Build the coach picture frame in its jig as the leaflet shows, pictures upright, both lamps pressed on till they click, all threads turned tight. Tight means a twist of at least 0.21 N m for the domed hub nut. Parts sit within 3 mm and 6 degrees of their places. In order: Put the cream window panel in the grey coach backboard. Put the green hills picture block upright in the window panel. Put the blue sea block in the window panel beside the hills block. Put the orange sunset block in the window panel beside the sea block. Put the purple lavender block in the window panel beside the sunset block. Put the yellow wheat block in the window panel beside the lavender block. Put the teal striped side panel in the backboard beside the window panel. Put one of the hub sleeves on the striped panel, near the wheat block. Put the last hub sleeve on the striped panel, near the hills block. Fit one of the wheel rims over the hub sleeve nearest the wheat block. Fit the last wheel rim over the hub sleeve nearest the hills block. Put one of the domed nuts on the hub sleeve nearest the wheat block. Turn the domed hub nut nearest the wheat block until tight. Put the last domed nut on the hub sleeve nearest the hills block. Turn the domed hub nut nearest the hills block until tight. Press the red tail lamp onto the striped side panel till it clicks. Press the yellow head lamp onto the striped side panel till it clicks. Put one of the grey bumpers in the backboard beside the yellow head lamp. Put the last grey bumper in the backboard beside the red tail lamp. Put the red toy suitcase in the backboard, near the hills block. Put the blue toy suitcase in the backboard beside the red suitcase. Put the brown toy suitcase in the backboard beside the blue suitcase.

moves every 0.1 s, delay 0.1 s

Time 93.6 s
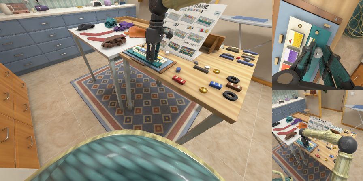C548 R523565376500600500433500426021e605483295

hold
hold
R500502501
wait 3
R500503501
R500505501500500500511
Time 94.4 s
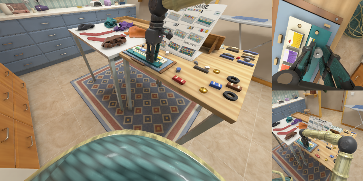C548 R523566375500600500433500426021e605483295

hold
hold
hold
R500501501
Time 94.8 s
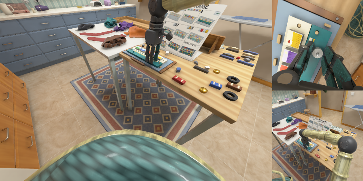C548 R523567375500600500433500426032e605483295

R500495501
R502487501e502493490
R509482500500501500500
R519483499
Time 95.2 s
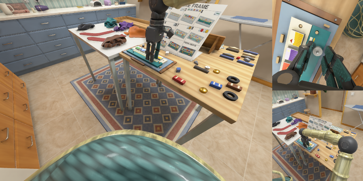C548 R524561375500600500433500426032e606482293

R533489498500502500500
R546497497500503500500e529498474
R555500497499504500500e536502472
R559501496499504500500e536503470
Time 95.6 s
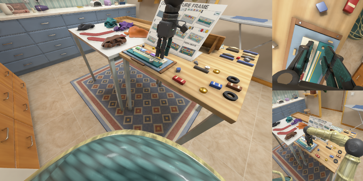C548 R545558374500600500429500429032e618483285

R559500496500504500500e533503467
R559499496500504500500e531504467
R560498497500504499500e530504468
R559499497500503499500e528505469
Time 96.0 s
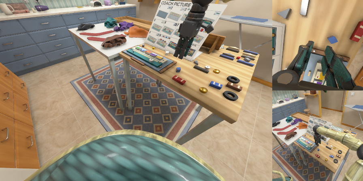C548 R568557372499600500426500433032e633487274

R557499497500503499500e525506470
R555500499499504499500e522506473
R547502502499503500500e518506479
R539504505500502500500e513505484
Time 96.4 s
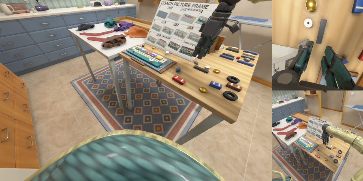C548 R593557371499600500422499437032e643492266

R529506508500502499500e508503489
R520506508
R510507506500501499500
R503506503
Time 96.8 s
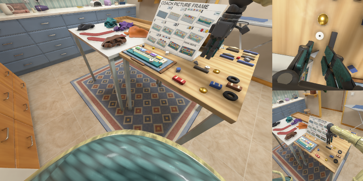C548 R600559374500600500421500438032e645494265

R500504501
hold
hold
R504504496
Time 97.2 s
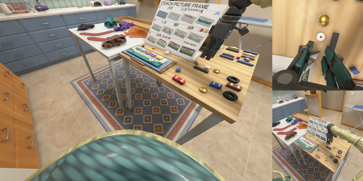C548 R601559374500600500421500439032e645494265

R508508490
R512513486
R512518485
R508523489e513506483
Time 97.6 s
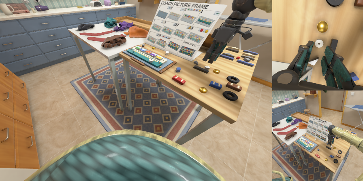C548 R605564368500600500421500439032e650496260

R503525496e509507491
R501521501
R500514501499500500468
R500507501
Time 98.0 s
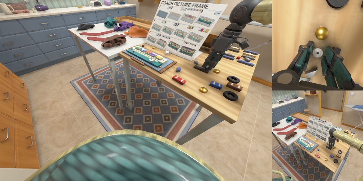C548 R606572367500600500421500439024e652499260

hold
R500502501
hold
hold
R500494501
